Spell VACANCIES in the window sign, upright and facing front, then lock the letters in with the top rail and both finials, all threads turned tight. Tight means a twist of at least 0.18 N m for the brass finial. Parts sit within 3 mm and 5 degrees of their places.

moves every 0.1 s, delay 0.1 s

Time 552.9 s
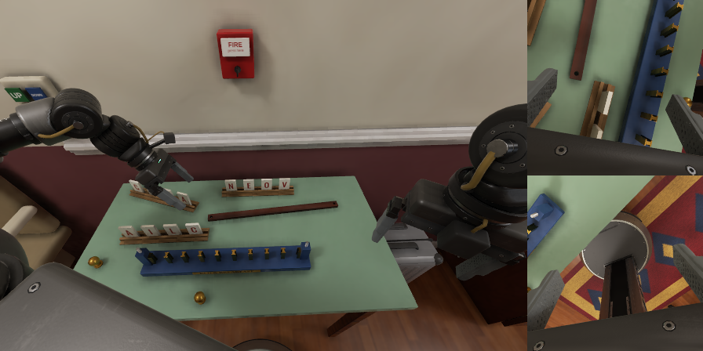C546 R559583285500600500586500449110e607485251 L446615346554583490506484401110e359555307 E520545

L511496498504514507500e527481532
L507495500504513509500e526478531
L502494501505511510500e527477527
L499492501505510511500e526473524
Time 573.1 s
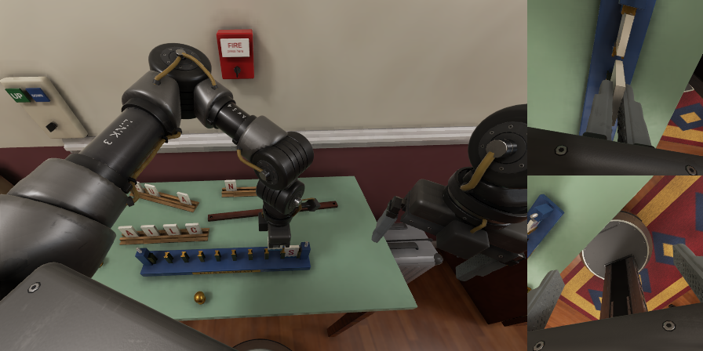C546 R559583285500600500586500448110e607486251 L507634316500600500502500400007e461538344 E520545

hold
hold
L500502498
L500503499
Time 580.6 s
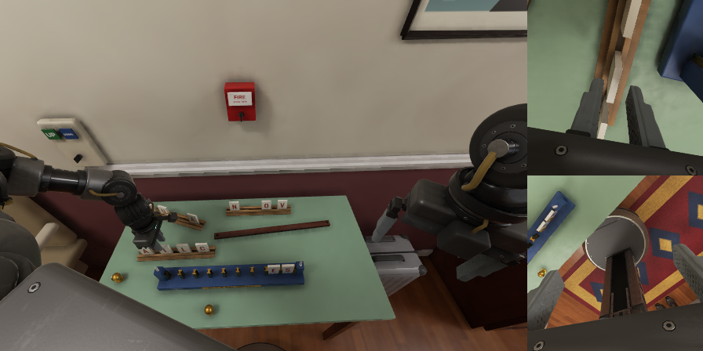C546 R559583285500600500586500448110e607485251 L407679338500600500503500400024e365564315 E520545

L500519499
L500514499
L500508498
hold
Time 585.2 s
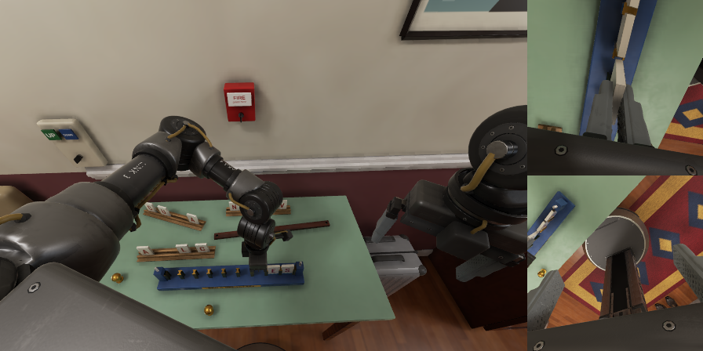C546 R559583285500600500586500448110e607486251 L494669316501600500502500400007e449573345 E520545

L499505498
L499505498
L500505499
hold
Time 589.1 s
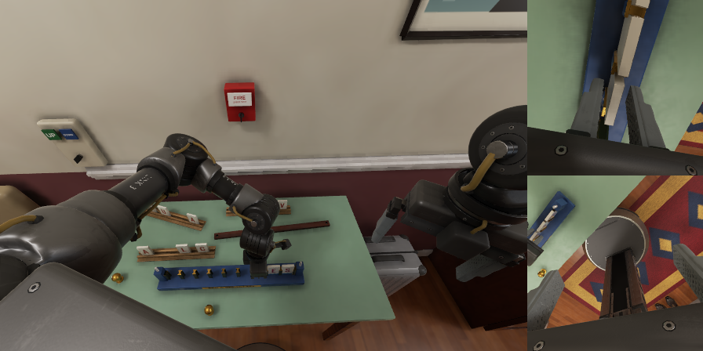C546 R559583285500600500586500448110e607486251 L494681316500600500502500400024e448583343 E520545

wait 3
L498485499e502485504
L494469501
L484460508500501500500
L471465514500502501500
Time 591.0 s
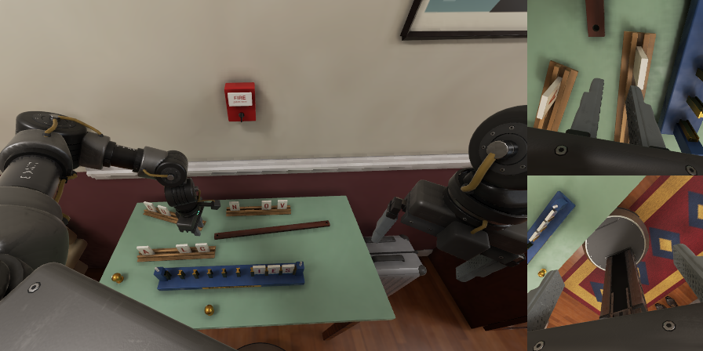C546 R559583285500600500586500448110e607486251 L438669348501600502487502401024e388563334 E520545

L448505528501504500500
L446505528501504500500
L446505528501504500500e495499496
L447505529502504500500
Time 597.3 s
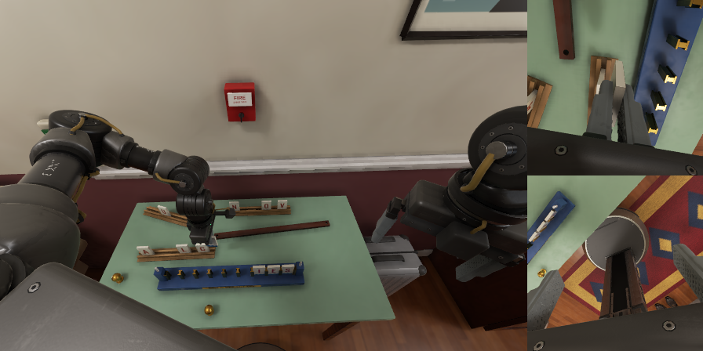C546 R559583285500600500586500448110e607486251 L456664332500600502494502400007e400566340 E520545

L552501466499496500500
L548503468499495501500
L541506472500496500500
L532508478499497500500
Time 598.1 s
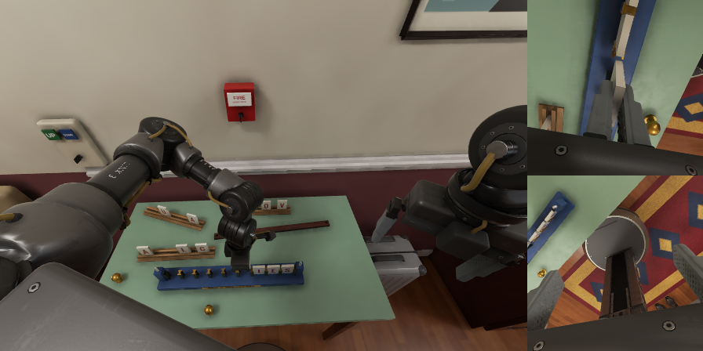C546 R559583285500600500586500448110e607485251 L483668315500600499502499400007e437574346 E520545

hold
L500500499
hold
L500502499
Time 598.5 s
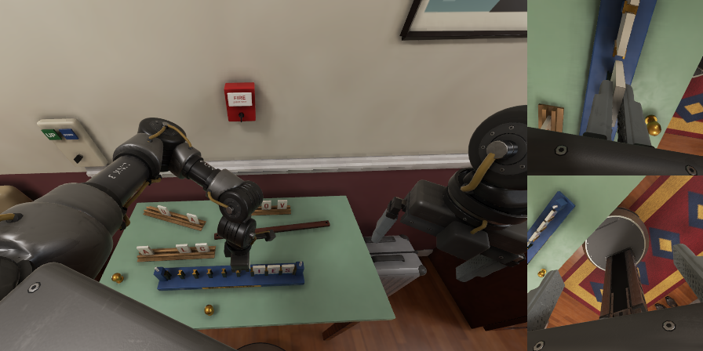C546 R559583285500600500586500448110e607486251 L482668316500600499502499400007e437574346 E520545

L500503499
L500505498
L500505498
L500505498
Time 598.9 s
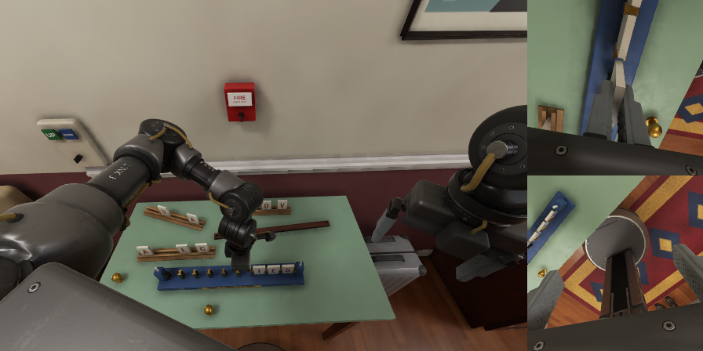C546 R559583285500600500586500448110e607486251 L483669316500600499502499400007e437575346 E520545

L500505498
L499505498
hold
hold
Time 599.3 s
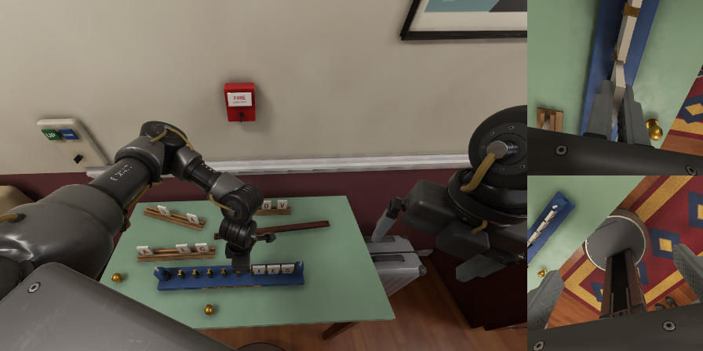C546 R559583285500600500586500448110e607486251 L483670316500600500502500400007e437576346 E520545

hold
L499497498
L499492498
L500490499
L500493498e501491502
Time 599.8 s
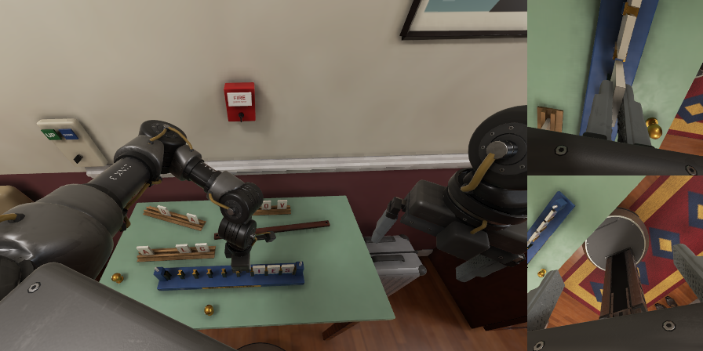C546 R559583285500600500586500448110e607486251 L483669316500600499502499400007e437575346 E520545

L500499498
L500503498501500500500
hold
L499502499
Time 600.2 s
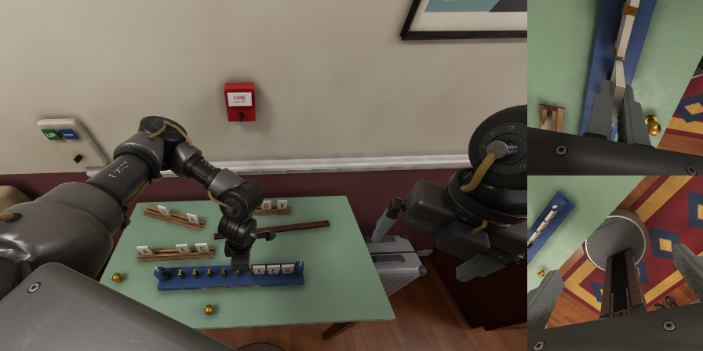C546 R559583285500600500586500448110e607486251 L483668316500600500502500400007e437574346 E520545

hold
hold
hold
hold
L500502498
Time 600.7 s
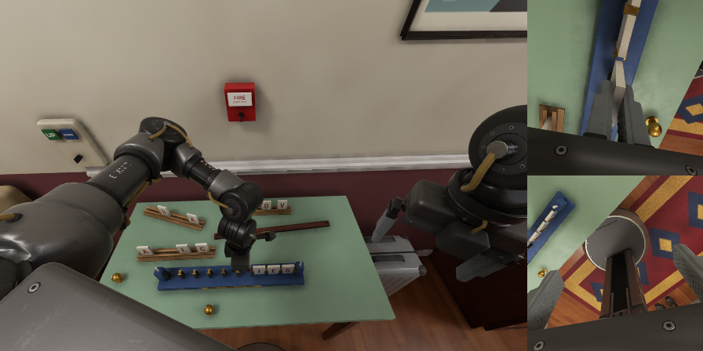C546 R559583285500600500586500448110e607485251 L483668316500600500502500400007e437574346 E520545

L499503497
L499505497
L499505498
L500506498
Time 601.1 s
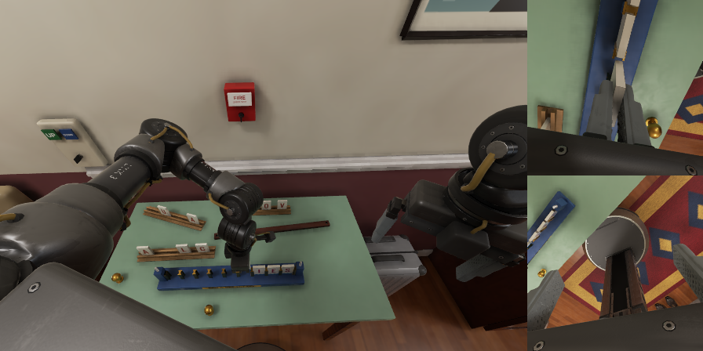C546 R559583285500600500586500448110e607485251 L483669315500600500502500400007e437575346 E520545

L500505498
L500504498
hold
hold
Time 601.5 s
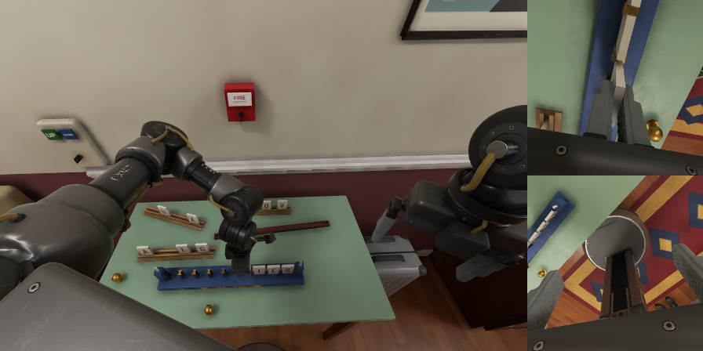C546 R559583285500600500586500448110e607485251 L483671315500600500502500400007e437576345 E520545

hold
L499508498
L499517498
L499522498
L499520499
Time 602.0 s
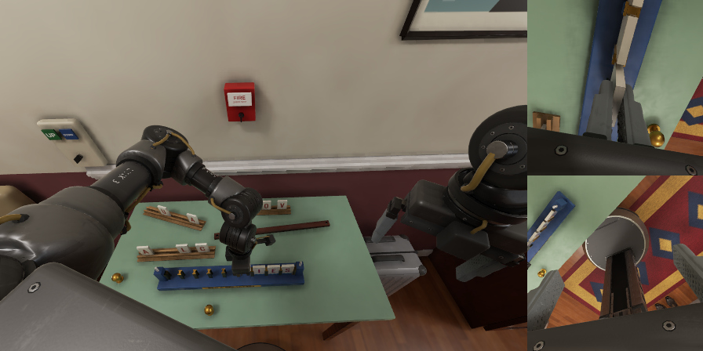C546 R559583285500600500586500448110e607486251 L483675315500600500502500400007e437579345 E520545

L499516499
L499511498500500500517
L500506498
hold
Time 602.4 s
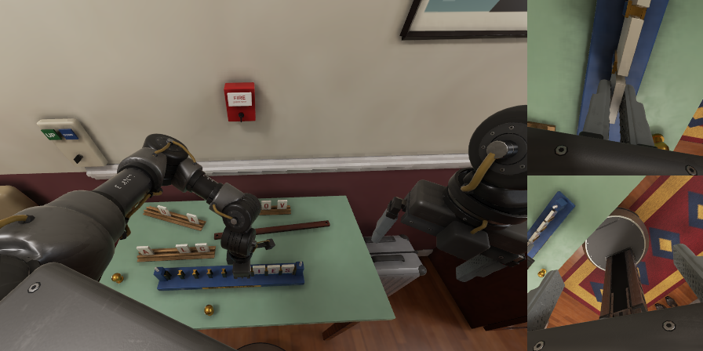C546 R559583285500600500586500448110e607485251 L483681315500600500502500400018e436584343 E520545

hold
hold
hold
L499487499
L499473500e501477507
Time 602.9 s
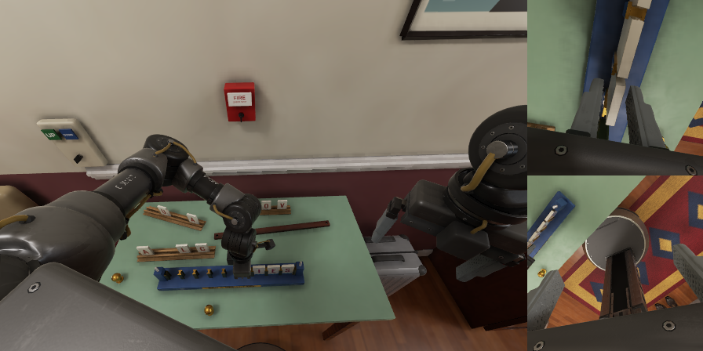C546 R559583285500600500586500448110e607486251 L483681315500600500502500400024e436584343 E520545

L497462508e496466509
L495461518
L492472532
L489486544
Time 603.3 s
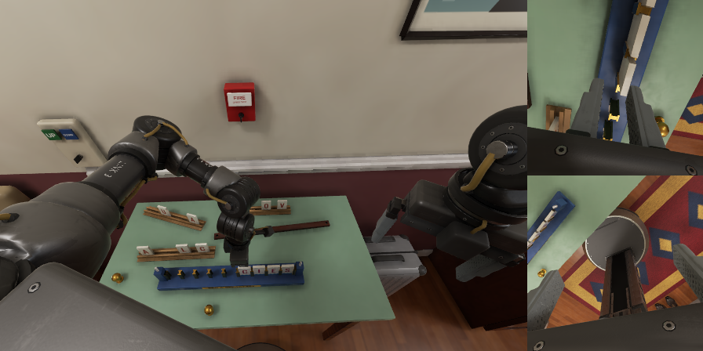C546 R559583285500600500586500448110e607486251 L481666321500600500502500400024e434573346 E520545

L487500551
L486507553
L487510553e489496499
L487511552
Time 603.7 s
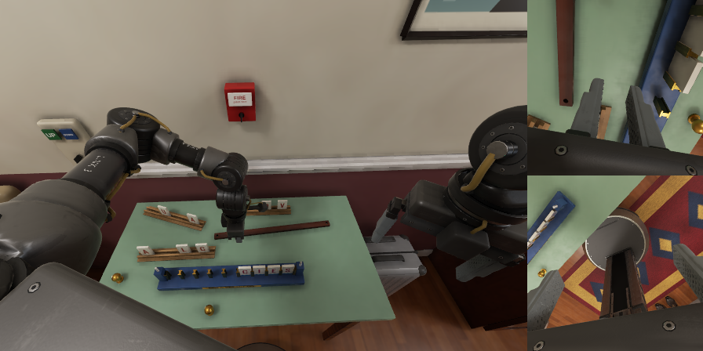C546 R559583285500600500586500448110e607486251 L477666341500600499502499400024e424568346 E520545

L488510552
L487511552
L487510552
L486510551
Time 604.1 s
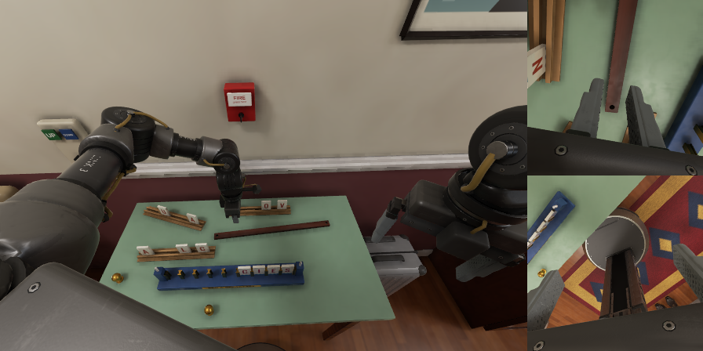C546 R559583285500600500586500448110e607486251 L473670362500600499502499400024e421567346 E520545

L487510549
L488509545
L492506533
L495504520
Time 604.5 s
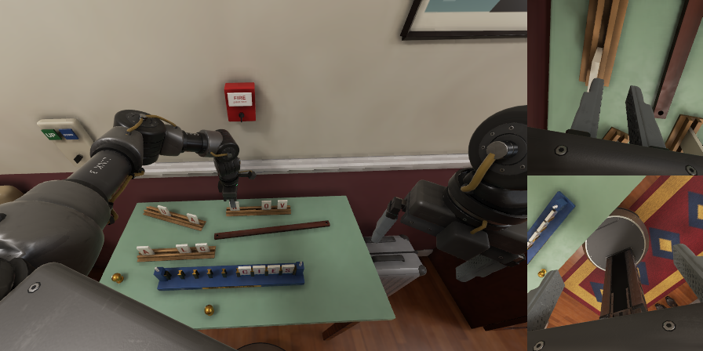C546 R559583285500600500586500448110e607485251 L468674382500600499502499400024e426570346 E520545

L497502508
hold
hold
hold
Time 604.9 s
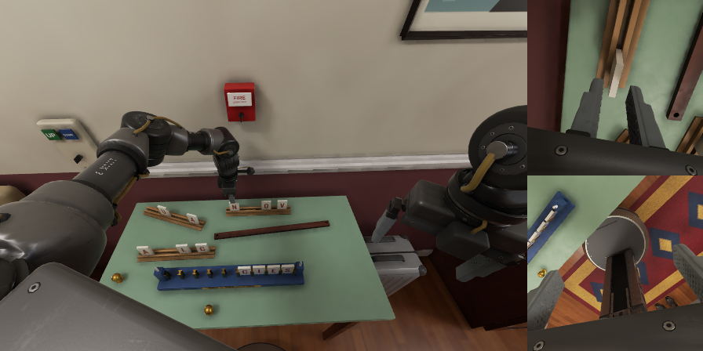C546 R559583285500600500586500448110e607486251 L467675386500600500502500400024e429571346 E520545

hold
hold
hold
L499501497
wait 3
L500509497
L500518496
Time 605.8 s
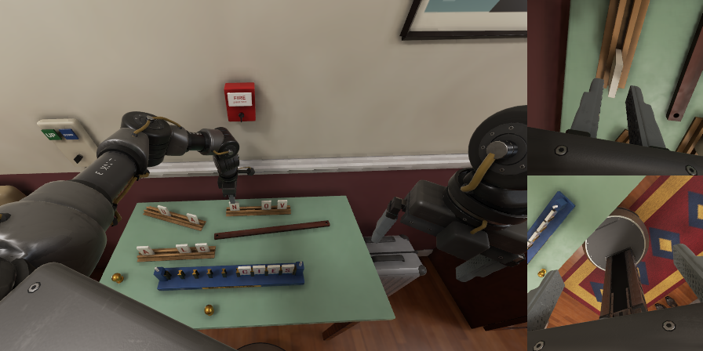C546 R559583285500600500586500448110e607486251 L467675386500600500502500400024e429571346 E520545

L499524496
L499523497
L499519497
L499514496
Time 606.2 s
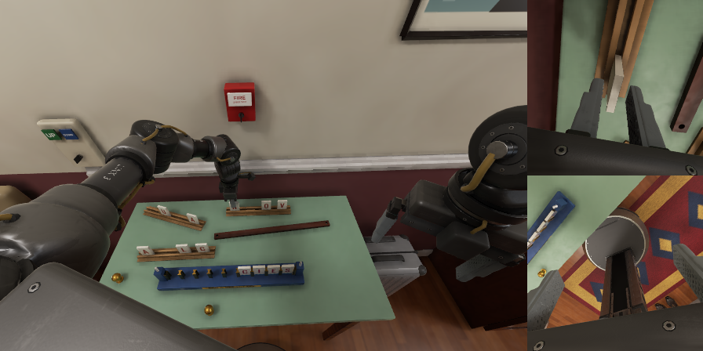C546 R559583285500600500586500448110e607486251 L467683386500600500502500400024e432576345 E520545

hold
hold
L498500497
L498500497500500500476
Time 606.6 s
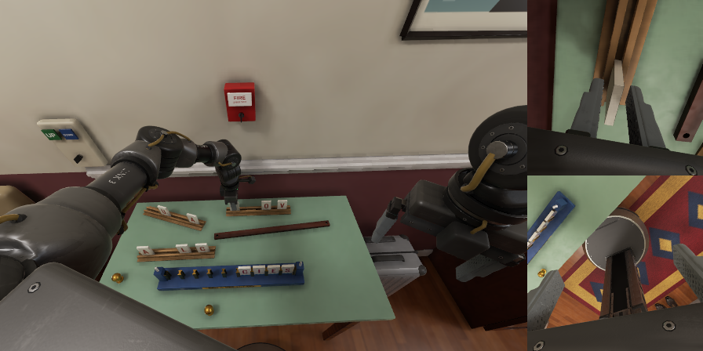C546 R559583285500600500586500448110e607486251 L467686386500600500502500400024e434579345 E520545

hold
hold
hold
hold
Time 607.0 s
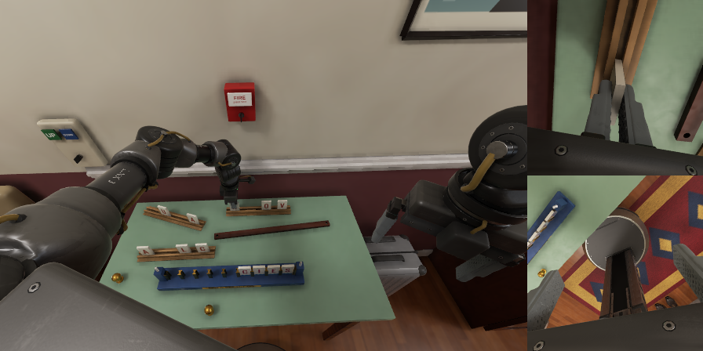C546 R559583285500600500586500448110e607486251 L467686386500600500502500400008e434579345 E520545

hold
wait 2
L499487496e511493503
L500474493
L501468480
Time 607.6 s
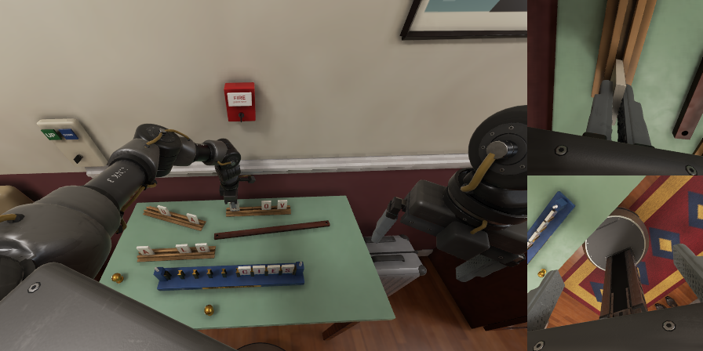C546 R559583285500600500586500448110e607486251 L467683385500600500502500400007e433578345 E520545

L501474462
L501482449
L502488444
L503492441e491497499
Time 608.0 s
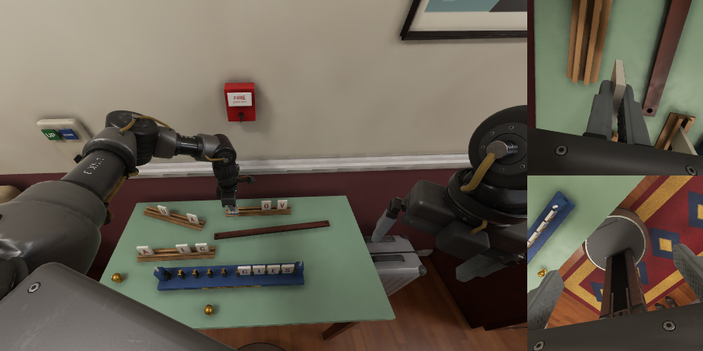C546 R559583285500600500586500448110e607486251 L468674372500600501502501400007e422570346 E520545

L503492441
L504492443
L504491442
L503492442
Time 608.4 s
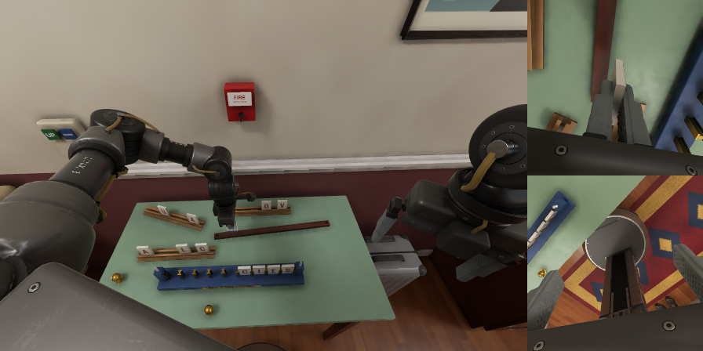C546 R559583285500600500586500448110e607485251 L469670349500600500502500400007e416568345 E520545

L502492441
L503492442e516503503
L503492444e521502504
L503497453
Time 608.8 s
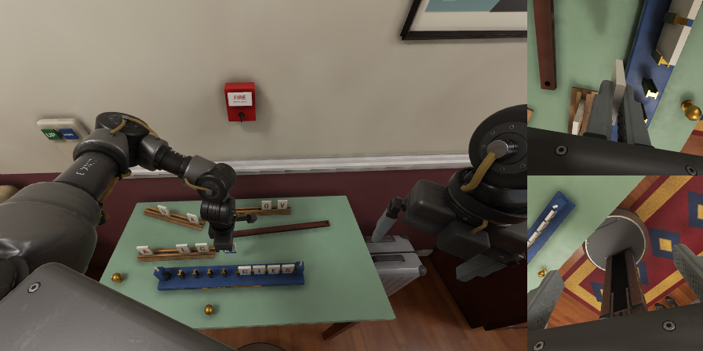C546 R559583285500600500586500448110e607486251 L470666327501600500502500400007e418570345 E520545

L502503463
L501507480
L500507491
L499505498
